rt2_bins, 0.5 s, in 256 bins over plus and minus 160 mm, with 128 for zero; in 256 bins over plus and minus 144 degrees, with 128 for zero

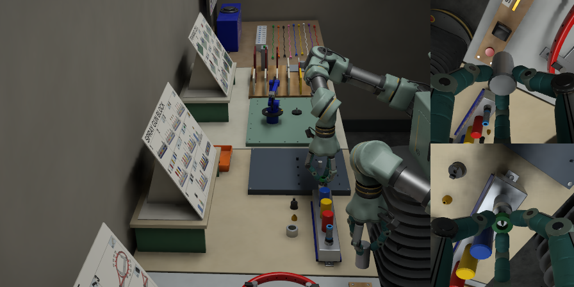R 399 -32 97, 0 0 -100, -100 9 0, 21, tips 0 -18 146, 16 9 146, -16 9 146. L 380 422 172, 0 0 -100, 57 82 0, 26, tips 0 21 146, 18 -10 146, -18 -10 146. Base. Camera 693 1539 1037, 2 -89 -46, -100 0 -5

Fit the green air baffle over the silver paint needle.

0 128 128 124 128 128 128 245 128 128 128 128 128 128 128 128 128 128 128 128 128 128 128 235 128 128 128 127 127 128 128 128 128 128 128 128
